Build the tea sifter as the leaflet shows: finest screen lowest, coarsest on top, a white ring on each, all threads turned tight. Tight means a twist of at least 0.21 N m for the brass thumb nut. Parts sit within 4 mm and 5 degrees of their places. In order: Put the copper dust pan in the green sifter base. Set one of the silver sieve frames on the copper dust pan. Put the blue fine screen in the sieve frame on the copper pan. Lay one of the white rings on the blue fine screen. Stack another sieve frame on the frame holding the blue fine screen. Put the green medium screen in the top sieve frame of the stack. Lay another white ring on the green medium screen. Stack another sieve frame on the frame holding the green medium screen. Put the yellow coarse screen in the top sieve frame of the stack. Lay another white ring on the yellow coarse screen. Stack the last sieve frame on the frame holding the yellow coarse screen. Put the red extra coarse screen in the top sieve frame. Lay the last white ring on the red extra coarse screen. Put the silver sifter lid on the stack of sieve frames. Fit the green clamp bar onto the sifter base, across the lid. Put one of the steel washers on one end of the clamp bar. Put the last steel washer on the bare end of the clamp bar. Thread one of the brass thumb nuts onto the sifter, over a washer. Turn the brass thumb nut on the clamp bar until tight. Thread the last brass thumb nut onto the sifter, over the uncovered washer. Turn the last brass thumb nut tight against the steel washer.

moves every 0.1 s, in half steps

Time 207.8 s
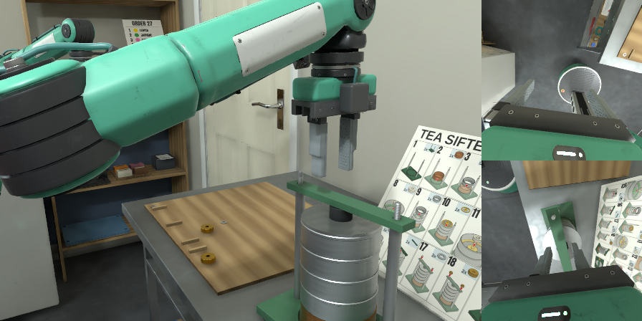C516 R530548385501600500587499550040e457522333 L382546560500600500551500414110e305519604

R456470591500536500500
R451494600500540500500
R449508602502540501500e522484532
R449516600502540501500e520484531
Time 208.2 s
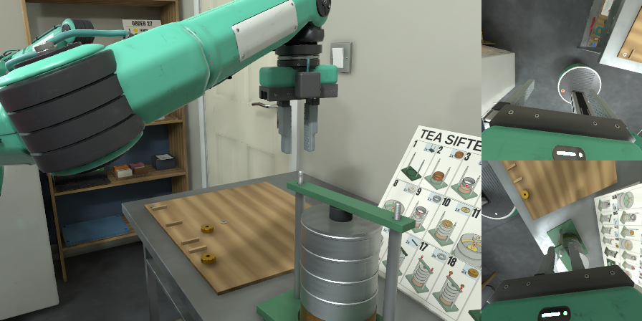C516 R520548407501600500597500523028e461519338 L382546560500600500551500414110e305519604

R452526598502542501500e523486536
R455540595502542501500
R457550589502540501500
R457554587502540501500
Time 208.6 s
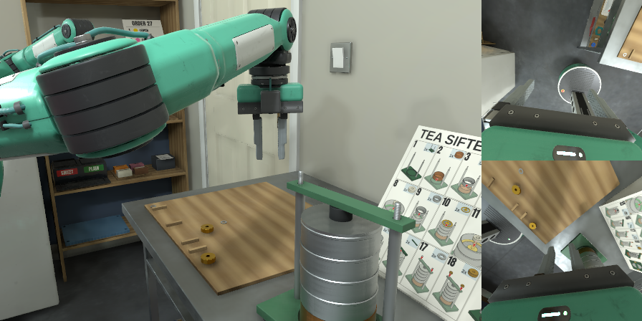C516 R511557427500600500600500493028e466517346 L382546560500600500551500414110e305519604

R457556587502540501500
R457558589502542501500
R458556586502540501500
R458558586500540500500e529500563
